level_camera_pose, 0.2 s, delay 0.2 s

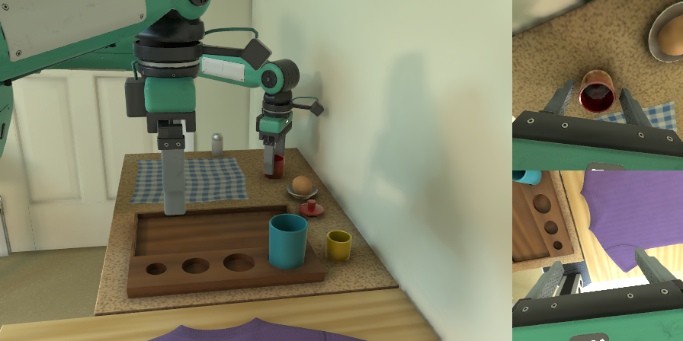R -87 223 496, 0 100 0, 17 0 -98, 110. L 55 429 1062, -1 100 0, -34 0 -94, 71. Base. Camera 462, 1 39 92, 100 -3 0
R478556374500600500517500402110 L514607515499600500466500406071 B500500500

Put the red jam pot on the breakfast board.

L514607516499600500466500406040
